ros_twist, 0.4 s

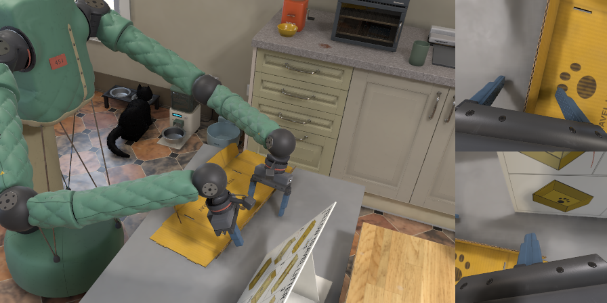R 988 -347 74, 40 11 -91, 26 -97 0, 0. L 982 -113 18, -1 -31 -95, -99 11 -3, 99. Camera 1306 -1240 1010, -31 76 -57, 91 42 6

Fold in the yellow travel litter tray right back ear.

right_twist: {linear: {x: -0.140, y: 0.035, z: -0.047}, angular: {x: -0.01, y: 0.02, z: -0.26}}
right_gripper: {position: 0.000}
left_twist: {linear: {x: -0.001, y: 0.001, z: 0.002}, angular: {x: 0.00, y: 0.00, z: 0.00}}
left_gripper: {position: 0.100}
